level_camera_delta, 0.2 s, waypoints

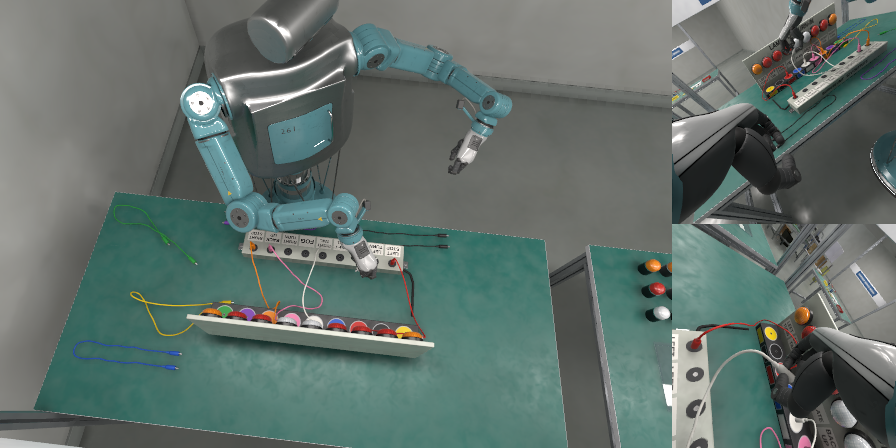R 107 1119 371, -7 100 -5, 56 0 -83, 0, tips 17 37 105, 19 57 106, 6 45 63. L 399 1105 716, -25 96 6, 24 0 97, 10, tips 18 -29 106, 18 -65 107, 6 -44 74. Base. Camera 1293, 3 91 41, 100 -3 0

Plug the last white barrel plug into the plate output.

R500500500500500500501t503521487i504481486m500500500 L500500500500500500501t500500500i500500500m500500499 B498494459
